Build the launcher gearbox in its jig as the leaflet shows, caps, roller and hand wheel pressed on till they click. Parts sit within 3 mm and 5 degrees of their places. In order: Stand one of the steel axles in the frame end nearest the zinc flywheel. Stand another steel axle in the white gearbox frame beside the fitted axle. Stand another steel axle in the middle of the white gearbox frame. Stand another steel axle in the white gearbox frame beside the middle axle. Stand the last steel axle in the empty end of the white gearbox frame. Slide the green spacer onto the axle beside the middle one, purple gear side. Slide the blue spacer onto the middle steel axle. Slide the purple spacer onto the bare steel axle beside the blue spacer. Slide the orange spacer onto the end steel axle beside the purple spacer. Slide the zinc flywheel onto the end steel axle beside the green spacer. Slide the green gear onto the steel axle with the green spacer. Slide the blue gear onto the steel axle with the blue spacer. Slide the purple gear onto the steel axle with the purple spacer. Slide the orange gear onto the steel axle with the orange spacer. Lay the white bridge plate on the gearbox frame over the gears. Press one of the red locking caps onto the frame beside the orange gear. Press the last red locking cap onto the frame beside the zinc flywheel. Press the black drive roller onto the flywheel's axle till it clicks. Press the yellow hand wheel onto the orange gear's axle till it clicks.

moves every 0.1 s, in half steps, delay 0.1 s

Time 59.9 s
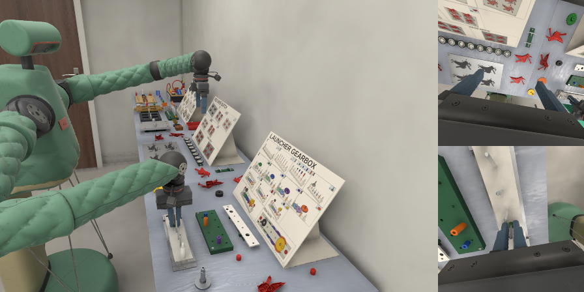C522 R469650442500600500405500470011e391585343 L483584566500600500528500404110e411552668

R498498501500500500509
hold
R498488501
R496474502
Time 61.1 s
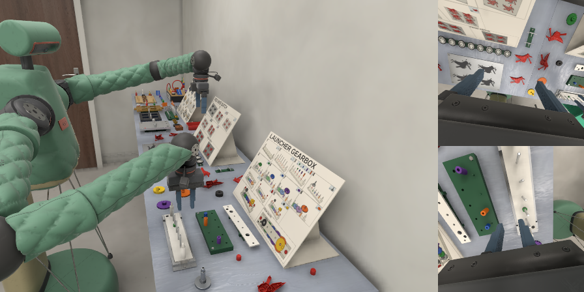C522 R480637448500600500405500470031e400593348 L483584566500600500528500404110e411552668

R570534543499498498500
R546534529
R523526516
hold
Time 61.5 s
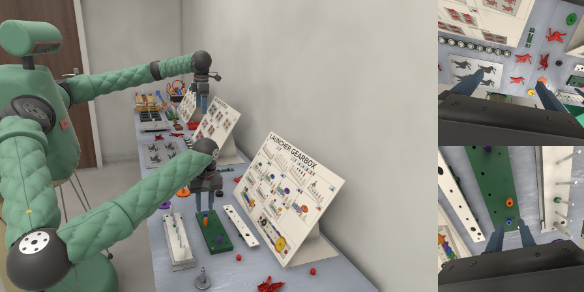C522 R494645456500600500405500469031e413608359 L483584566500600500527500404110e411552667

R500500500
hold
hold
hold
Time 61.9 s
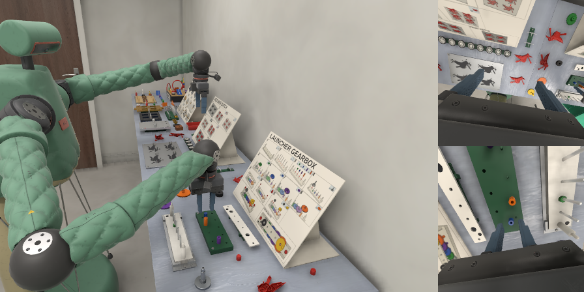C522 R494646457500600500405500469031e414609360 L483584566500600500528500404110e411552668

R498510501
R497524499500502500500
R496524500
R497512499
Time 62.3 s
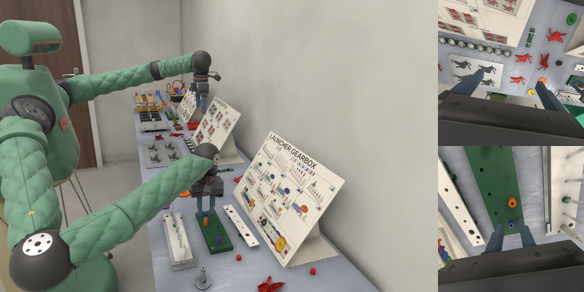C522 R494649456500600500405500470031e414610360 L483584566500600500528500404110e411552668

R498502501
hold
R496496502500500500469
hold
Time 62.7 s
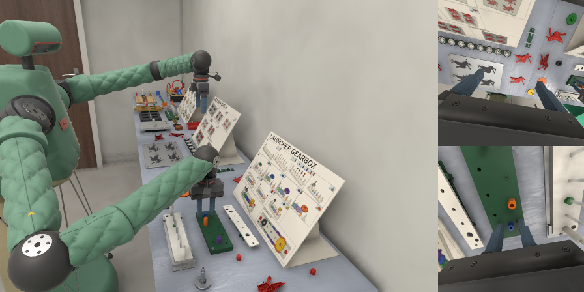C522 R494651456500600500405500470031e413610360 L483584566500600500528500404110e411552668

R498496501
hold
hold
hold
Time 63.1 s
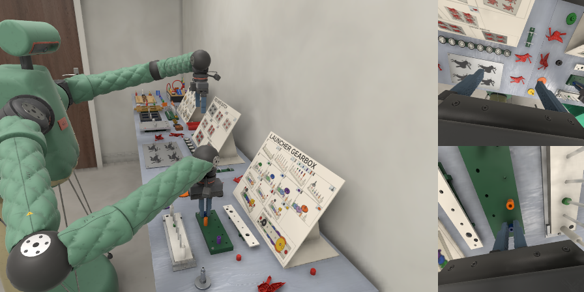C522 R494650456499600500405499470011e414610360 L483584566500600500528500404110e411552667

hold
hold
hold
hold
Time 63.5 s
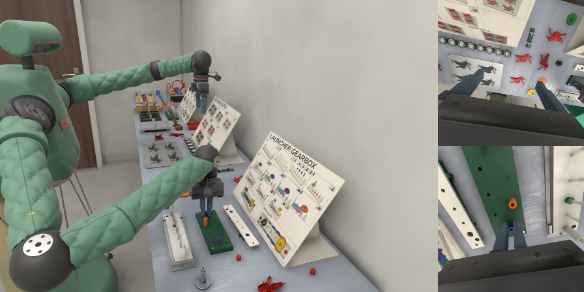C522 R494650456500600500405500470011e414610360 L483584566500600500528500404110e411552668

hold
R498490501
R495482498
R483468486
R464458470
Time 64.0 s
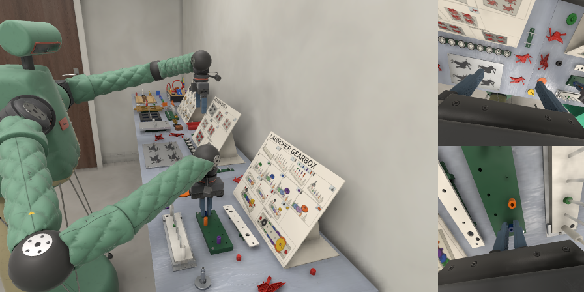C522 R494649456500600500405500470011e414609360 L483584566500600500528500404110e411552668

R444448451
R431442437
R424446431
R427454432
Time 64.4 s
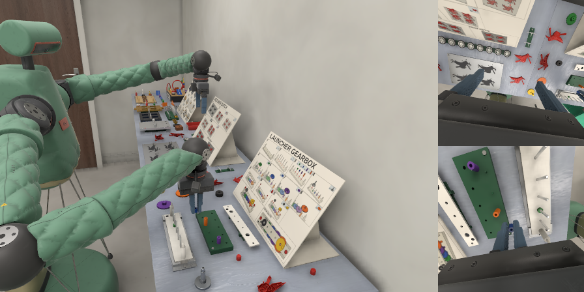C522 R484640447500600500405500470011e403597351 L483584566500600500527500404110e411552668

R440472446
R458488462
R477498480
hold
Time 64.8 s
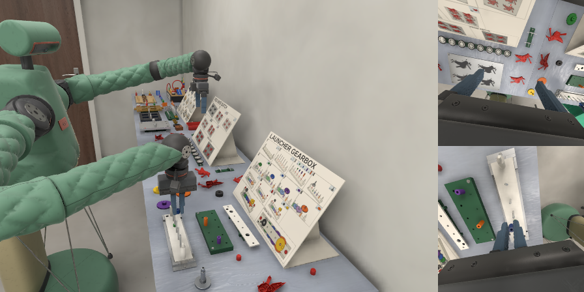C522 R472634435500600500405500470011e388577341 L483584566500600500528500404110e411552668

hold
hold
R498510496
R498522492
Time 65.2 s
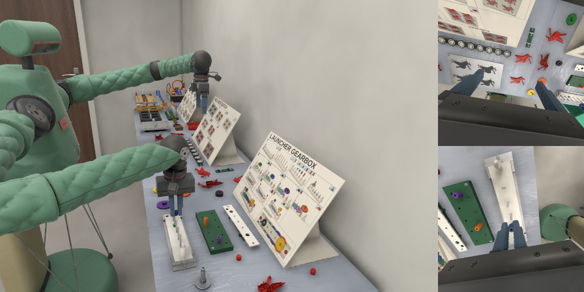C522 R472634434500600500405500470011e386576341 L483584566500600500528500404110e411552667

R497528495
R497524499
hold
R498502501
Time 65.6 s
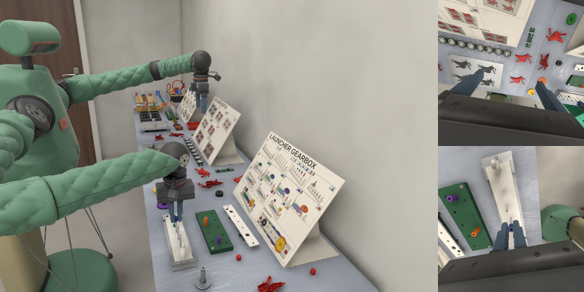C522 R472640433500600500405500470011e386575341 L483584566500600500528500404110e411552668

hold
hold
R498512501
R498530501
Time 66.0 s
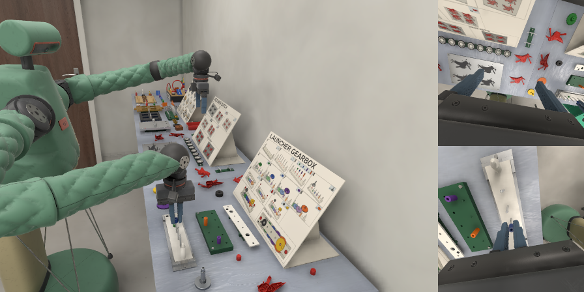C522 R472641433500600500405500470011e386575341 L483584566500600500528500404110e411552668

R498542501
R498540501
R498528501
R498512501
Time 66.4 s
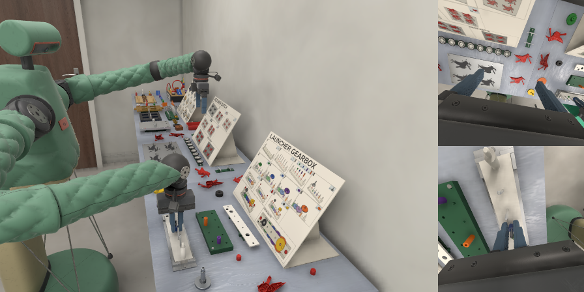C522 R472649433500600500405500470011e386577341 L483584566500600500528500404110e411552668

R498504501
hold
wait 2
R497498499500500500510
R497498499500500500509
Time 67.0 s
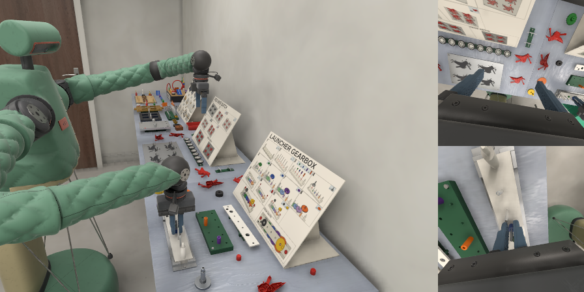C522 R472650433500600500405500470011e387578341 L483584566500600500528500404110e411552668

hold
R496496502
R496488502
R498476501
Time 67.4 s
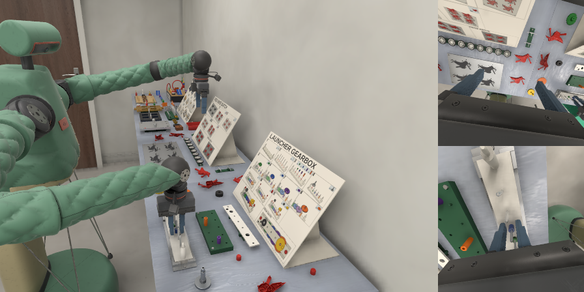C522 R472651433500600500405500470020e387578341 L483584566500600500528500404110e411552668

R498462501
R498452501
R504448500499500498511
R518448496
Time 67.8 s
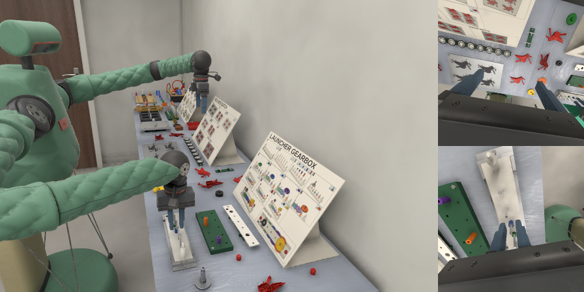C522 R472645433500600500405500470020e386576341 L483584566500600500528500404110e411552668

R539458489
R566470481
R581488476
R589504474
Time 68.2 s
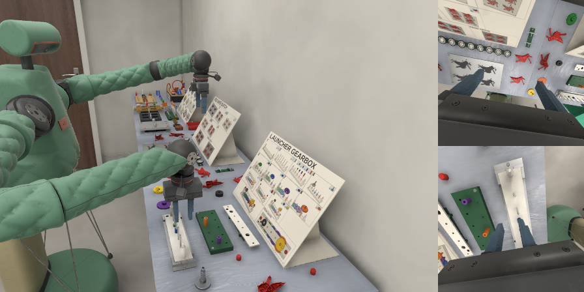C522 R480636431501600500405500470031e389580342 L483584566500600500528500404110e411552668

R587514473
R583522475
R568526480
R549528486
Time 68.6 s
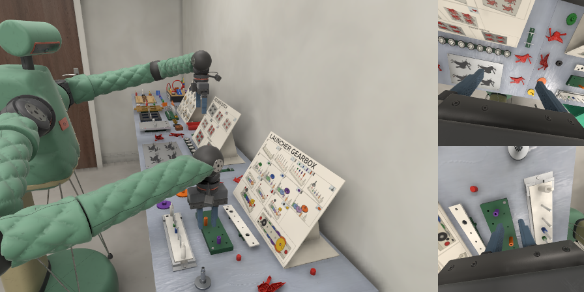C522 R498639425500600500405500470031e398592347 L483584566500600500527500404110e411552668

R523520494
R507508497
hold
hold
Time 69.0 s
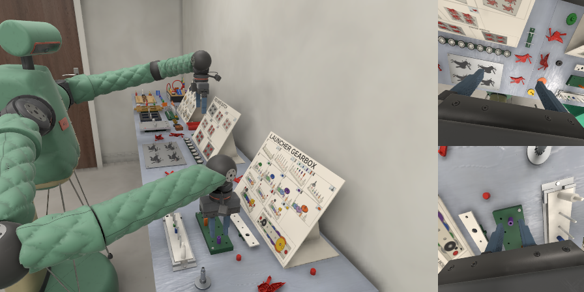C522 R506644423500600500405500470031e402597350 L483584566500600500528500404110e411552668

hold
R499514503
R499528503
R498528501
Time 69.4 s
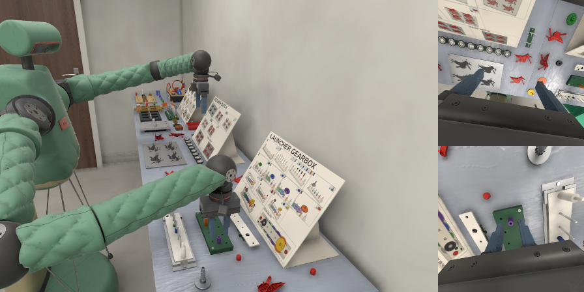C522 R506645423501600500405500470031e402597350 L483584566500600500528500404110e411552668

R498512501500498500500
R496502502e510508507
R496498502500500500500
hold
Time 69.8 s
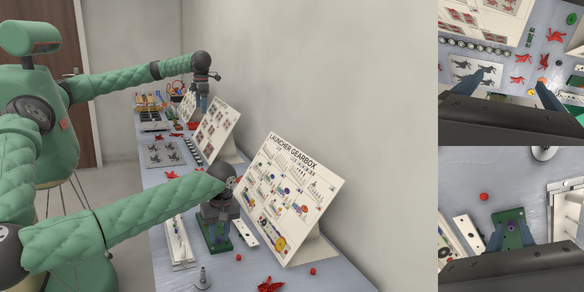C522 R506650423500600500405500469031e402598350 L483584566500600500528500404110e411552668

R498496501500500500469
hold
hold
hold
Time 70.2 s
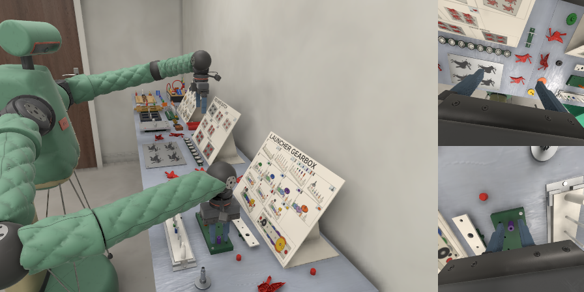C522 R506649423500600500405500469018e402597350 L483584566500600500528500404110e411552668

hold
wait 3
R498490501
R494482501
R475468503
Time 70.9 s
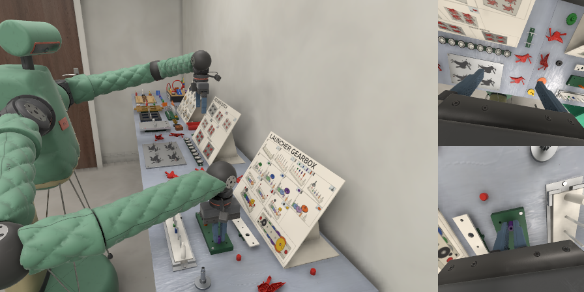C522 R506649423500600500405500469011e402597350 L483584566500600500528500404110e411552668

R452458506
R426448507
R408442509
R399444509
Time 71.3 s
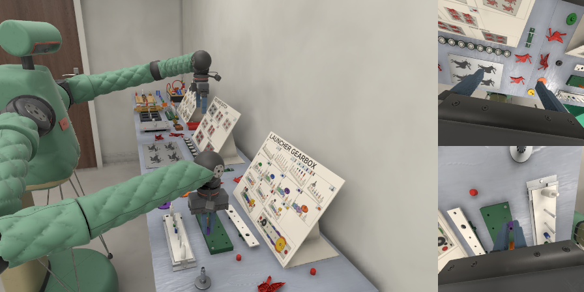C522 R495640424501600499405500469011e397590346 L483584566500600500527500404110e411552668

R399454509
R417472507
R441488505
R469498503
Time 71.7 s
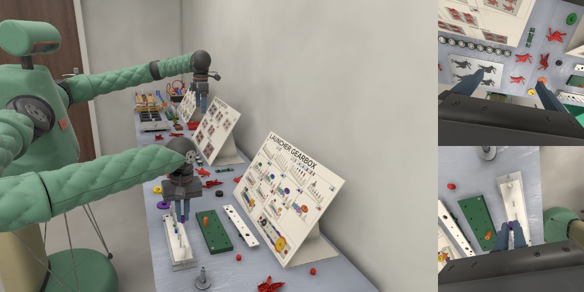C522 R477633426501600499405500469011e384573340 L483584566500600500528500404110e411552668

hold
hold
hold
R498510501
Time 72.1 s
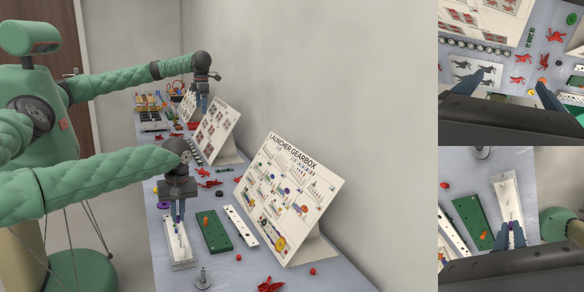C522 R474633426500600500405500469011e382570340 L483584566500600500528500404110e411552668

R497522499
R497528499
R498522501
hold
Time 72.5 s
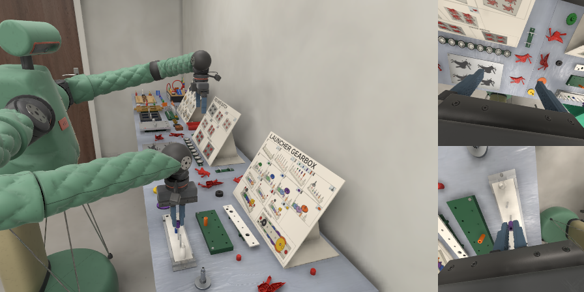C522 R474638425500600500405500469011e382570340 L483584566500600500528500404110e411552668

R496502502
hold
hold
R498514501
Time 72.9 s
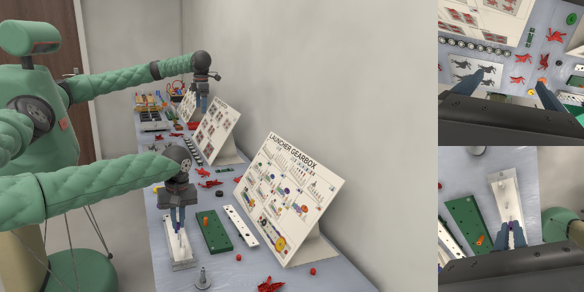C522 R474639426500600500405500469011e382570340 L483584566500600500528500404110e411552668

R498530501
R498540501
R498538501
R498528501
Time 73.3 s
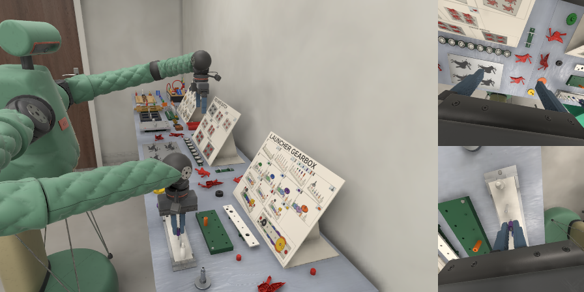C522 R474646426500600500405500469011e383572340 L483584566500600500528500404110e411552668

R498514501
R498502501
R496498502
hold
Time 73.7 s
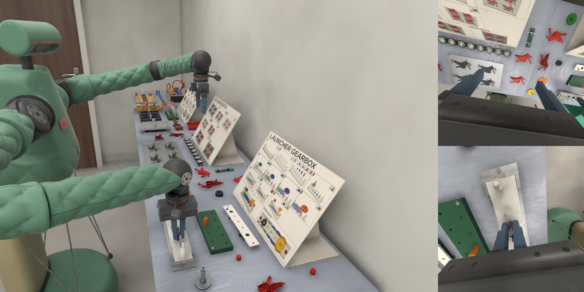C522 R474649426500600500405500469011e384573340 L483584566500600500528500404110e411552668

hold
R498498501500500500510
hold
hold
hold
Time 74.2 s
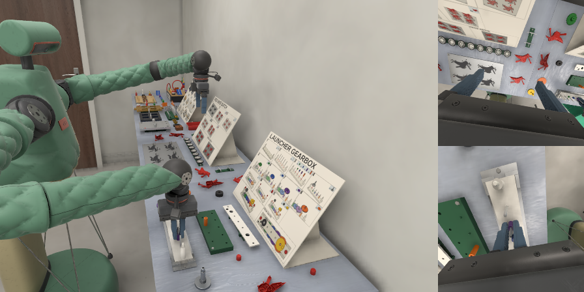C522 R474649426500600500405500469011e384573340 L483584566500600500528500404110e411552668

hold
R498478501
R498450501500500500510
R506434508
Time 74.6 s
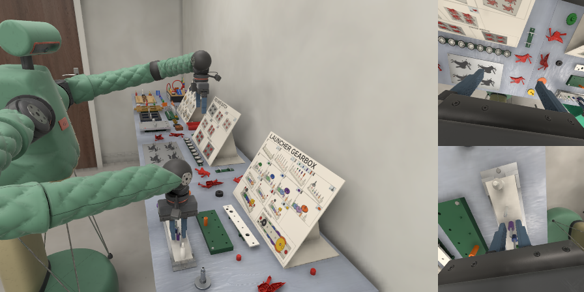C522 R474649426500600500405500469021e383573340 L483584566500600500528500404110e411552668

R515434519
R537454538
R558472555500502500500
R570496567e602626554
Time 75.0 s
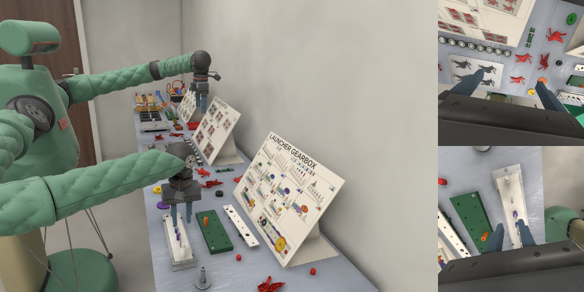C522 R478637429500600500405500469031e387577341 L483584566500600500528500404110e411552668

R570514567
R556524554
R535530537
R515520517
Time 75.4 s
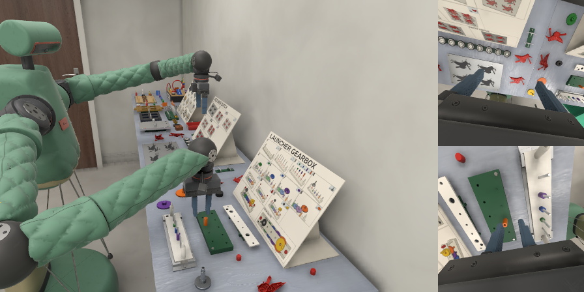C522 R492639442499600500405499470031e405599352 L483584566500600500527500404110e411552667

R503508505
hold
R498498501
hold
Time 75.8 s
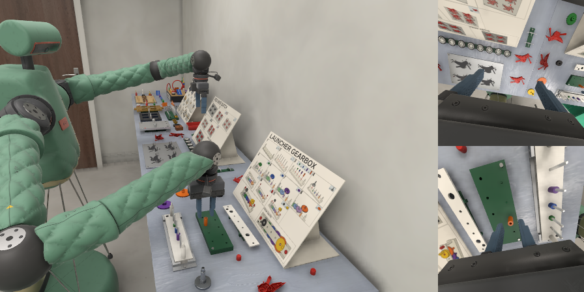C522 R494642444500600500405500470031e407602354 L483584566500600500528500404110e411552668

hold
R499516503
R499532503
R498530501
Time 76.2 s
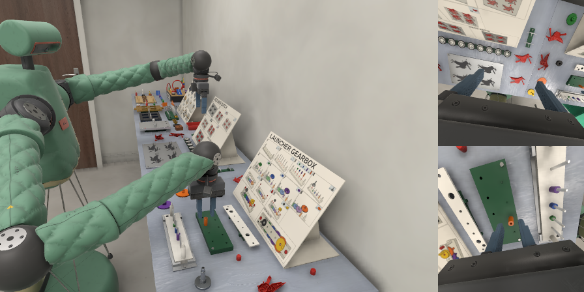C522 R495644444500600500405500470031e407602354 L483584566500600500528500404110e411552668

R498514501
hold
R496498502
R496496502500500500469
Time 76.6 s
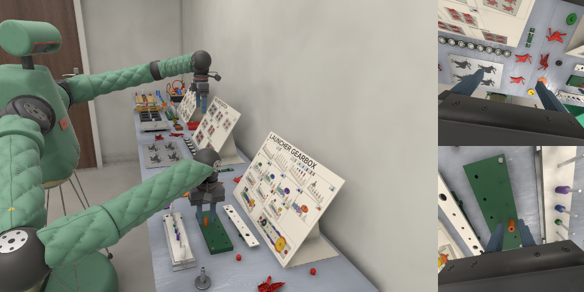C522 R495648444500600500405500470031e407603354 L483584566500600500528500404110e411552668

hold
R498496501
hold
hold
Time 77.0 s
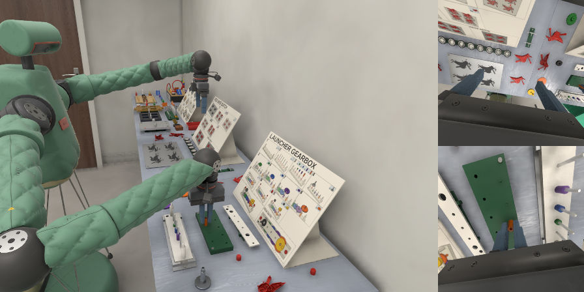C522 R495648445500600500405500470011e407603354 L483584566500600500528500404110e411552668

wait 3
R498490501
R497482497
R485468483
R472456462
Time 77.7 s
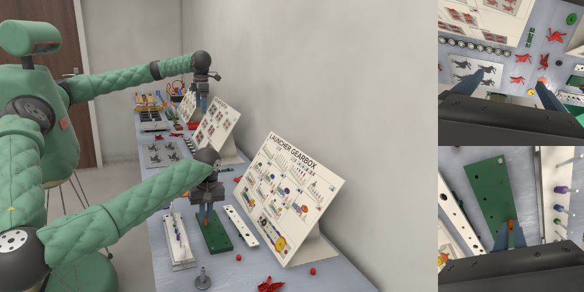C522 R495647444500600500405500470011e407603354 L483584566500600500528500404110e411552668

R456446437
R445444419
R440446413500498500500
R443452414
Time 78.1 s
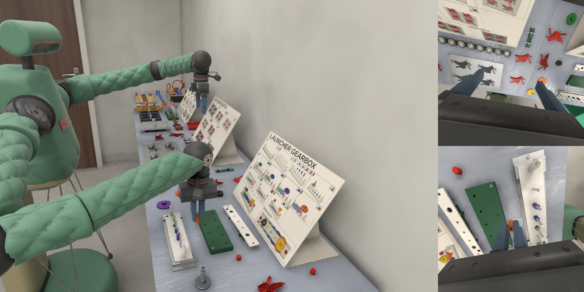C522 R487638432500600500405500470011e395588345 L483584566500600500527500404110e411552668

R454470433500500500500
R467488451
R482498475
hold
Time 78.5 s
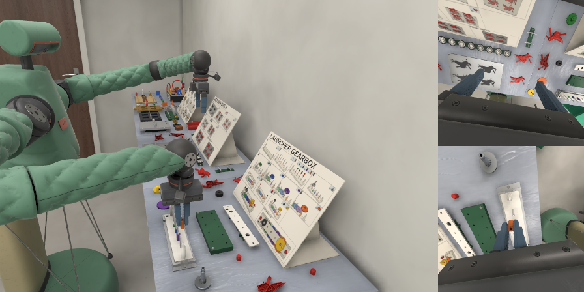C522 R478632418500600500405500469011e380566339 L483584566500600500528500404110e411552668

hold
hold
R495510503
R495522503
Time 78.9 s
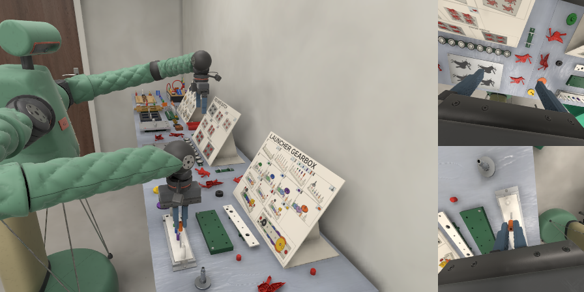C522 R477632417500600500405500470011e378564339 L483584566500600500528500404110e411552668

R496526502
R498522501
R498512501
R496502502
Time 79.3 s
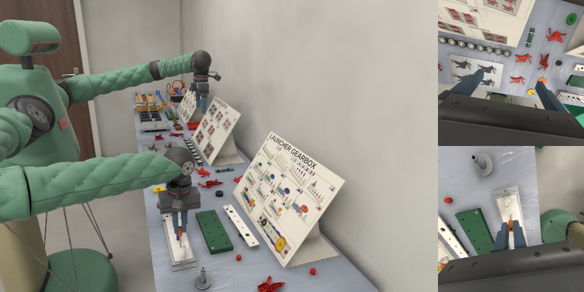C522 R477637417500600500405500469011e379565339 L483584566500600500528500404110e411552668

hold
R496496502
hold
R498508501
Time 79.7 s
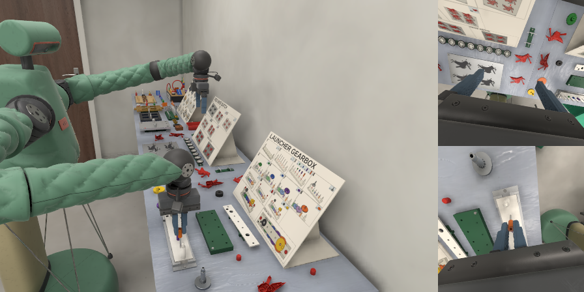C522 R477638417500600500405500469011e379565339 L483584566500600500528500404110e411552668

R498524501
R498536501
R498540501
R498534501
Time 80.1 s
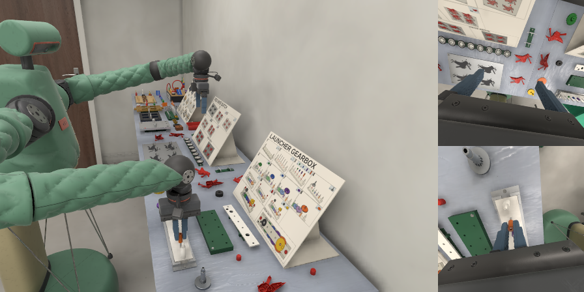C522 R477644417500600500405500469011e379566339 L483584566500600500528500404110e411552668

R498520501
R498506501
hold
hold
R497498499500500500510
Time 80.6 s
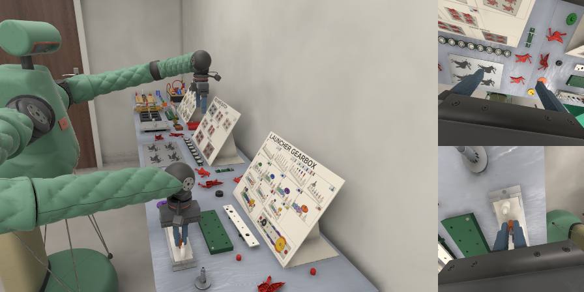C522 R477648417500600500405500469011e380567339 L483584566500600500528500404110e411552668

R497498499500500500509
hold
hold
R496490502
R496468502
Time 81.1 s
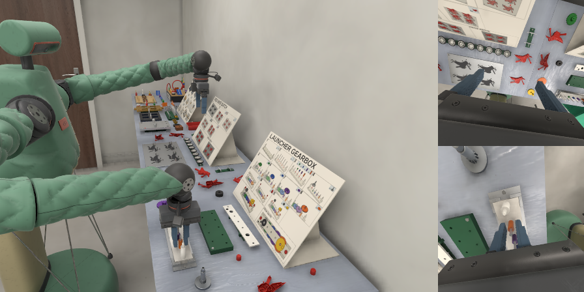C522 R477648417500600500405500469020e380567339 L483584566500600500528500404110e411552668

R499446498499500498511
R510432484
R521436464
R539454436
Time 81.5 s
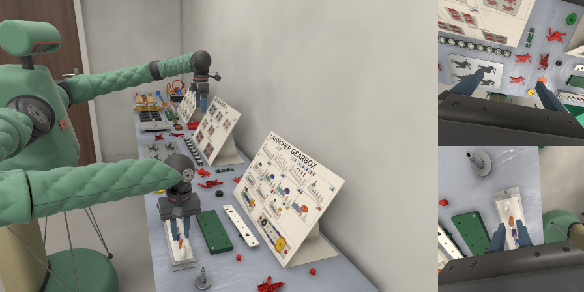C522 R478640415501600500405501469031e379564339 L483584566500600500528500404110e411552668

R554476411
R561500402
R555516409
R543526430
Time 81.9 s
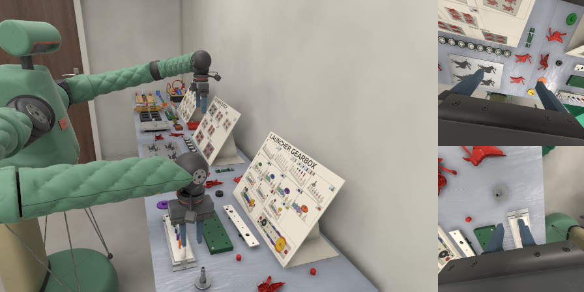C522 R488634399500600500405500469031e378563339 L483584566500600500528500404110e411552668

R527528454
R511516480
hold
R498496501
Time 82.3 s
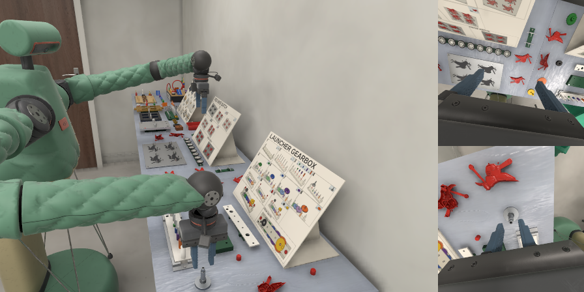C522 R495640389500600500405500469031e379565339 L483584566500600500528500404110e411552668

hold
hold
R498500501
R498512501
